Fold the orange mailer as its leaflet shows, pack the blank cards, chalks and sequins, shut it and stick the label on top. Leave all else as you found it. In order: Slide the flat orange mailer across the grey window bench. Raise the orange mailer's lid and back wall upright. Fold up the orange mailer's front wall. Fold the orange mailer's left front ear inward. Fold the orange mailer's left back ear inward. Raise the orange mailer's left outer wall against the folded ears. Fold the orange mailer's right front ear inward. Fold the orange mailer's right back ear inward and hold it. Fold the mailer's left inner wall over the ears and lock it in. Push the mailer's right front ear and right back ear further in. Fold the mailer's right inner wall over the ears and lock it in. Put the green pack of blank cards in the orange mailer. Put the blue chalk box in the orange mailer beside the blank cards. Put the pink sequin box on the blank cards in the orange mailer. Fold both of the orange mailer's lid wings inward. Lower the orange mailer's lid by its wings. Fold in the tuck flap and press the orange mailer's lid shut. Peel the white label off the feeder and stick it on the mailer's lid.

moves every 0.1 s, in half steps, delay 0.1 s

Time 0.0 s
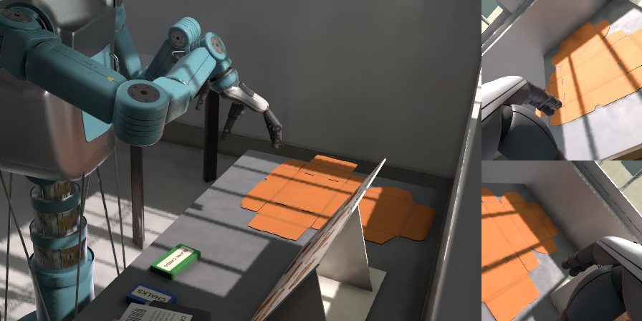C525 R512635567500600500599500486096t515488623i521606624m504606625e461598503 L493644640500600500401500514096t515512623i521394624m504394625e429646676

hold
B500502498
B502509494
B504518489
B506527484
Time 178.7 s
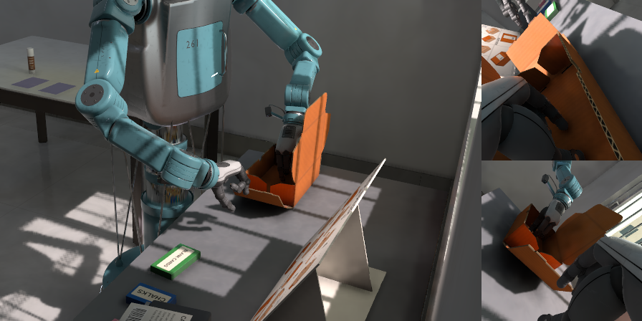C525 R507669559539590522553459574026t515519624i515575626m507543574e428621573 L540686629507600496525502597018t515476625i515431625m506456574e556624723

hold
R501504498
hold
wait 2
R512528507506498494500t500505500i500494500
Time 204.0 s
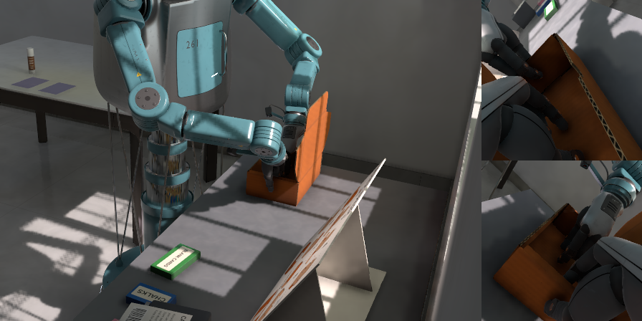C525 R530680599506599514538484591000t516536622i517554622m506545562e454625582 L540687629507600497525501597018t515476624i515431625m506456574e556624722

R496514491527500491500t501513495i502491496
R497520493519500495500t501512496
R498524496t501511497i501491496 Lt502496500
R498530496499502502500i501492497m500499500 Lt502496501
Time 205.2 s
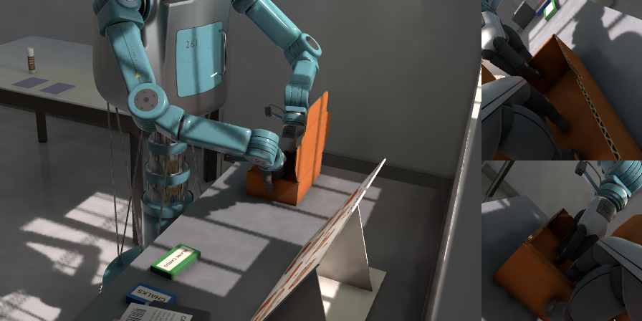C525 R530681599509598519537479590000t516536622i517556623m506546561e454625583 L540687629507600497525501597017t515476624i515431625m506456574e556624722

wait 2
Rt500505499i500497499m500499501
R498532499t500501500i500499500m500500501
R498530499t500499500i500501500
R497526498t500501500m500500501
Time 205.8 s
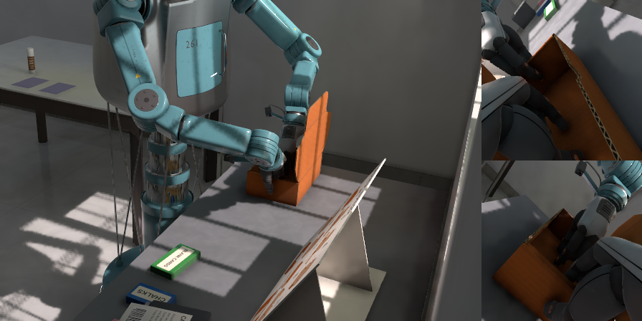C525 R530681599509598519537479590003t516534623i517556623m506547561e454626583 L540687629507600497525501597018t515476624i515431625m506456574e556624722

R497518498
R497510498t500501499
R497502498500500504500t500501499m500500502
R498494499498500503500m500499503
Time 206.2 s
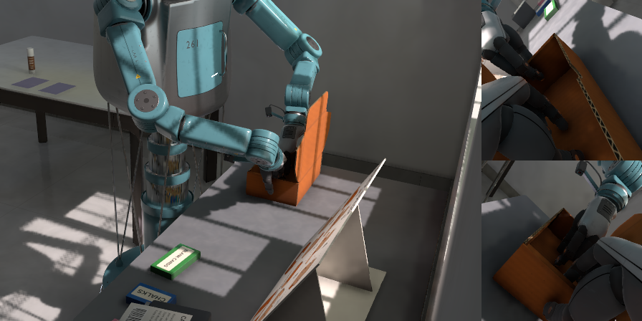C525 R530681599508598518538480590004t516533623i517557623m506547561e453626583 L540687629507600497525501597018t516477624i515431625m506456574e556624722

R500486500496500502500
R501480498496500502500t499497501i498507502m500497513e496488488
Rt500503500i499502501m500498510
R501496498t500509498i500495498m500499503
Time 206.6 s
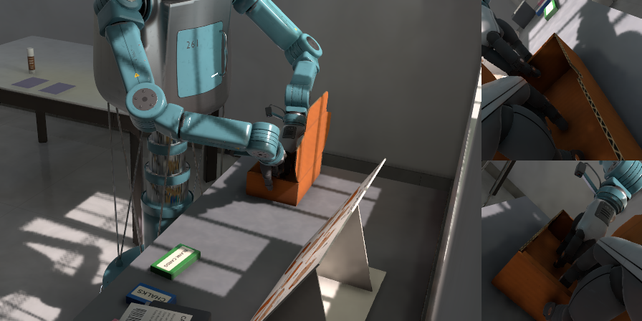C525 R530678599507599515538483591005t515533623i516562624m506543572e452624581 L540687629507600497525501597018t516477624i515431625m506456574e556624722

Rt499497501i499502501m500500502
Rt500493502i499505502
Rt500492502i499506502
Rt500491501i500508501 Lt501496500
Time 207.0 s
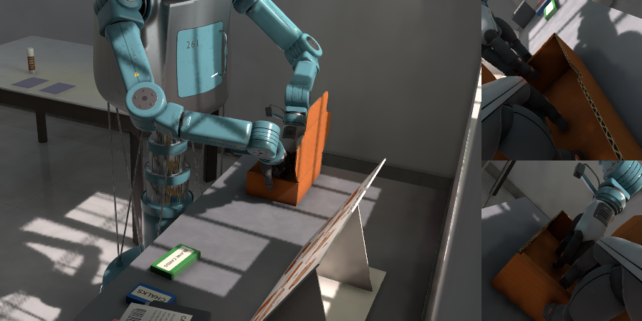C525 R530678599506599516538483591009t515529624i515564625m507543574e452624581 L540687629507600497525501597018t516477624i515431625m506456574e556624722

Rt500489500i500512500
Rt500489500i500512500
Lt501495500
hold
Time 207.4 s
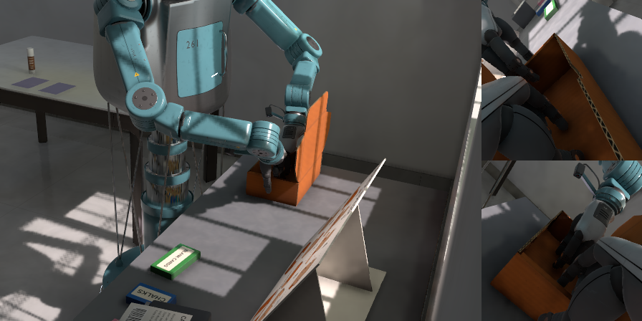C525 R529678599506599516538483591028t515518625i515577626m506543574e452624581 L540687629507600497525501597018t516477624i515431625m506456574e556624722

hold
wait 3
Lt501495500
R501486498 L501498503
R501456498496500502500 L502458501
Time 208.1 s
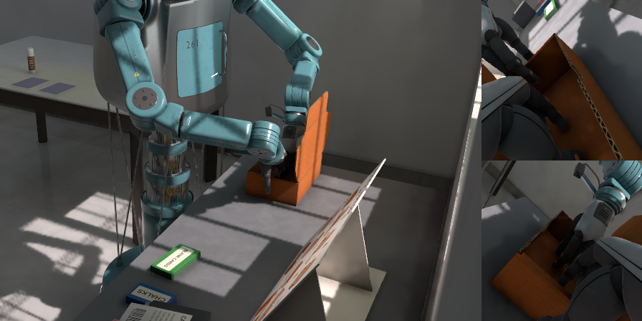C525 R530677599506599516538483591029t515516625i515577626m506543574e452624581 L540686629507600498525501597016t515474625i515431625m506456574e556624723

R495440497493506503500 L501416498t501498499
R485446498496516502500 L501396503t499503500
R474462496498526503500 L504408524t499504500
R466476494500532504500 L511428556499500502500
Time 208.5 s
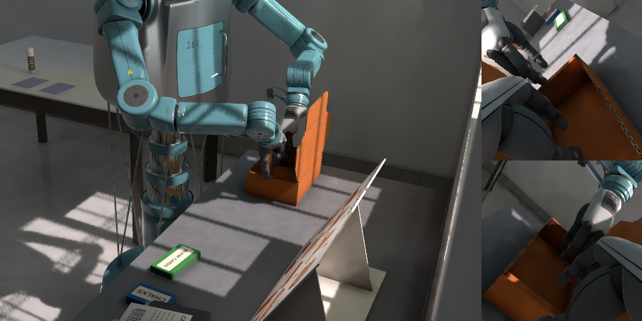C525 R527666598506599512548487587029t515516625i515577626m506543574e445622576 L541668631507600496525502597016t516474624i515431625m506456574e561618726

R462484493500536504500 L516448585497502501500
R464484494501538503500 L519460600497502501500t500501500
R462486493499538502500 L523466605
R462486493499538502500 L530472605499502502500
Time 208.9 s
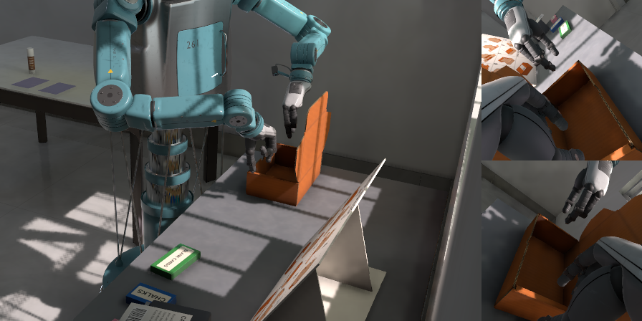C525 R519663597506599509569489571029t515516625i515577626m506543574e431621573 L545658650507600494525504597017t515476624i515431625m506456574e564610746

R463486492501536503500 L538480603497502501500e491436611
R463488492500536504500e442478488 L548488602
R465490488500538504500 L555492599499502502500
R466492486501538503500 L558494596499502502500
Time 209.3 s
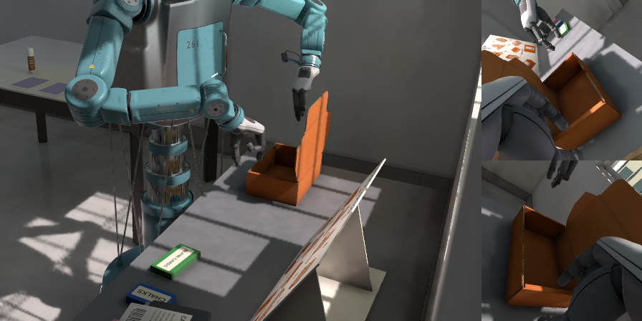C525 R511660595506600507586491550029t515516625i515577626m506543574e418617571 L554655671506599492527506596017t515476624i515431625m506456574e561597768

R466494482501538503500 L561496596497502501500
R468496480500538504500 L561496596
R470498477500538504500 L561496596499500502500
R472500473499538502500 L559496595499502502500
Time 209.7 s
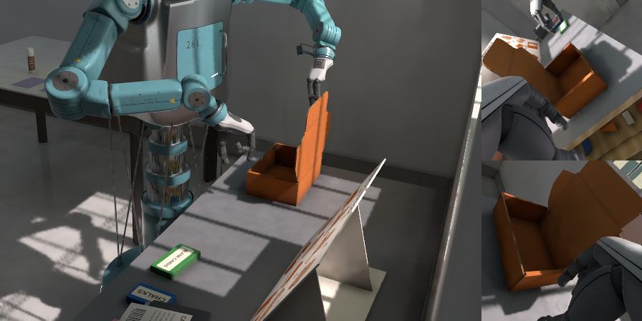C525 R505659591506600506597493525029t515516625i515577626m506543574e408613571 L567654691506599490527508596017t515476624i515431625m506456574e553585782

R470500472499538502500 L559494595497502501500
R470500472498538503500 L559494595497502501500
R472502473500536504500 L549496574
R473502472500536504500 L525498536
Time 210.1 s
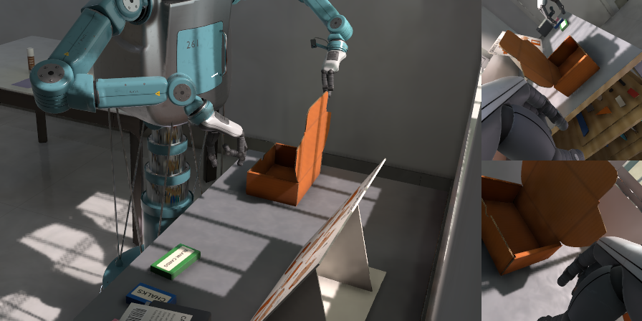C525 R499659585505600503600495498029t515516625i515577626m506543574e401610572 L579652709505599488528510595017t515476624i515431625m506456574e547578788

R471502471500538504500 L506500509
R471502471498538503500
R471502471498538503500
R471500471498538503500
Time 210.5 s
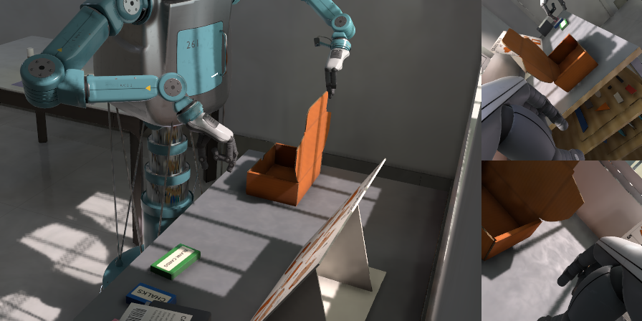C525 R492659579503600502596497471029t515516625i515577626m506543574e396608573 L580652710505599489528510595017t515476624i515431625m506456574e547577788

R470500472501538503500
R470502472501538503500
R471502471498538503500
R473500472498538503500
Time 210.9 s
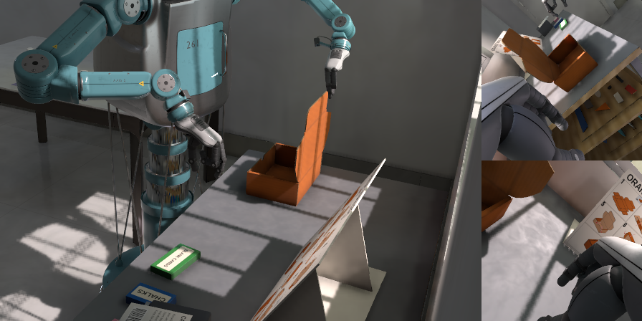C525 R486659573502600501584499446029t515516625i515577626m506543574e392606574 L579652710505599489528510595017t515476624i515431625m506456574e547577788

R477500479498530503500
hold
R497502498
R500500500500500500500
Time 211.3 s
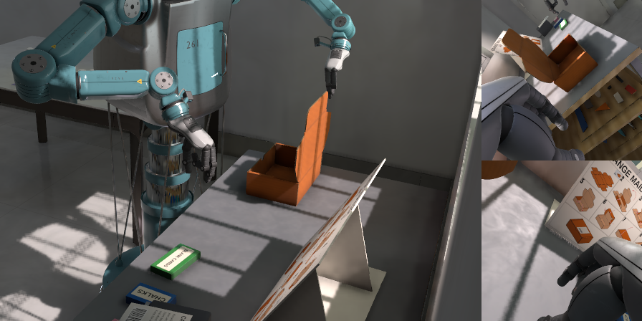C525 R483659570500600500576500435029t515516625i515577626m506543574e392607574 L579652710505599489528510595017t515476624i515431625m506456574e547577788

hold
R500500500
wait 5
Rt500499500i500502500m500500501
Rt500493501i501509501m499501512
Rt500483501i503518501m498510532
Rt500476499i505520500m498538546
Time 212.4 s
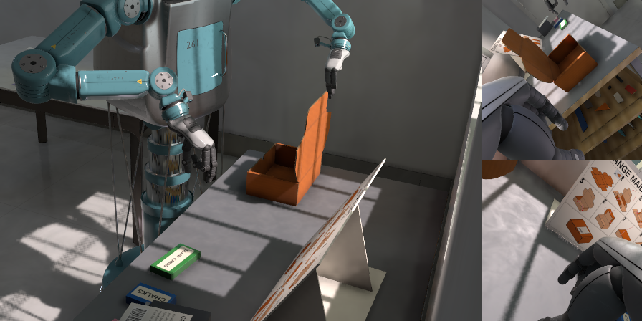C525 R483659570500600500576500435043t515508626i516588627m506544590e391606574 L579652710505599489528510595017t515476624i515431625m506456574e547577788

Rt500479497i505518497m499559535
Rm500543517
Rm500524502
Rm500511500
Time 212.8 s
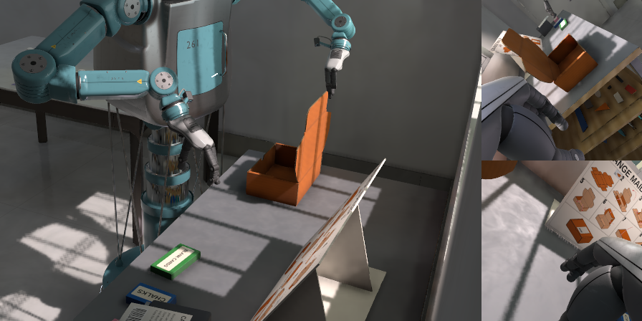C525 R483659570500600500576500435096t515488623i521602626m504599626e391606574 L579652710505599489528510595017t515476624i515431625m506456574e547577788

hold
hold
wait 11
B500498501
B501490504
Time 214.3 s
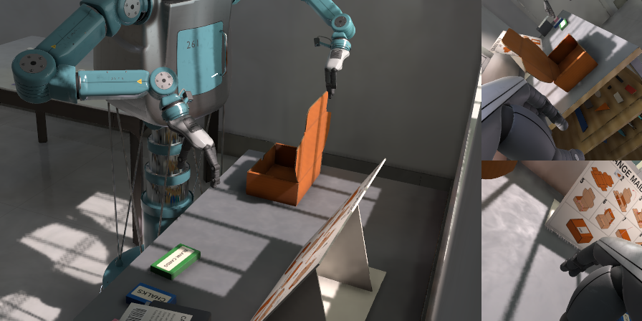C525 R483659570500600500576500435096t515488623i521602626m504606626e391606574 L579652710505599489528510595017t515476624i515431625m506456574e547577788

R500500500502500501500 B503477508
B505464512
B507453516
B508446519
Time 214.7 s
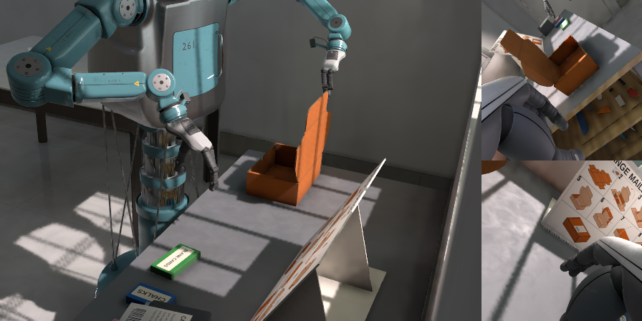C525 R481659561500600500578500437096t515488623i521601626m504606626e389607559 L573652703505599489526510596017t515476624i515431625m506456574e537577779

B509441521
B509439522
B509441521
B508446519
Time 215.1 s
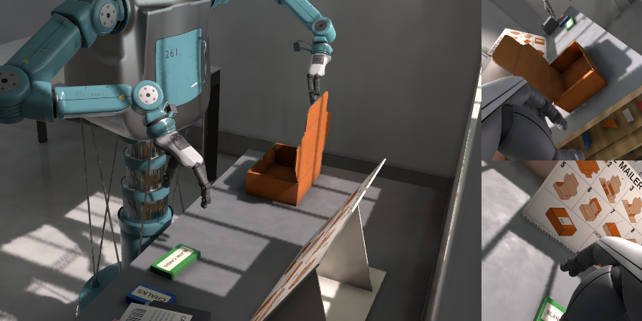C525 R477659540500600501582500442096t515488623i521601626m504606626e386607532 L560652688506599489519510598017t515476624i515431625m506456574e519577761

B507454517
B505464513
B503476509
B501489504
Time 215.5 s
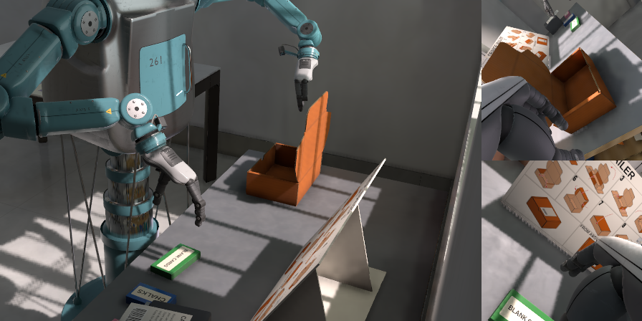C525 R475659524500600501584501446096t515488623i521601626m504606626e384607515 L551652676507599490515509598017t515476624i515431625m506456574e508577749

hold
hold
hold
hold
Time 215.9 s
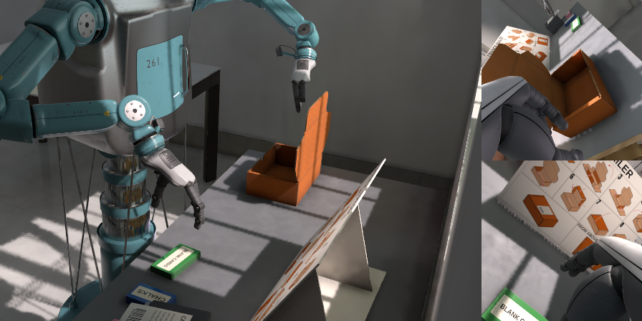C525 R476659524500600500585500447096t515488623i521601626m504606626e384607514 L551652676507599489514510598017t515476624i515431625m506456574e508577748

hold
hold
hold
hold
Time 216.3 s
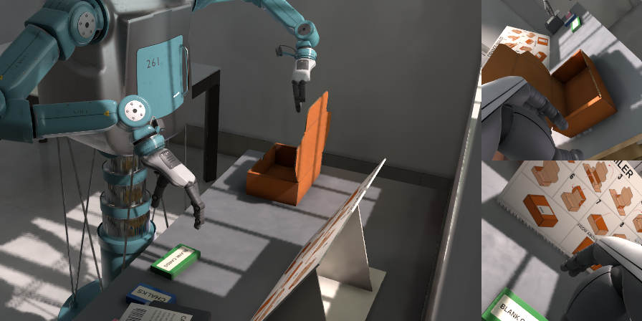C525 R475659523500600501585500447096t515488623i521601626m504606626e384607514 L551652675507599489514510599017t515476624i515431625m506456574e508577748

R500510500e500516504 L500508500e501506498
R500526500e498538508 L500526500e504520498
R500540500e498558511 L500542500e507530497
R500546500e498564511 L500546500e507534497
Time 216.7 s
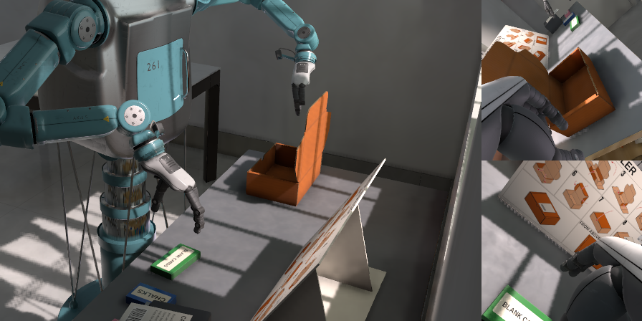C525 R475664523500600501585501447096t515488623i521601626m504606626e384613516 L551657675507599489514509598017t515476624i515431625m506456574e508581748

R500542500e499562509 L500540500e507530497
R500526500e497552512 L500526500
Re496534514
hold
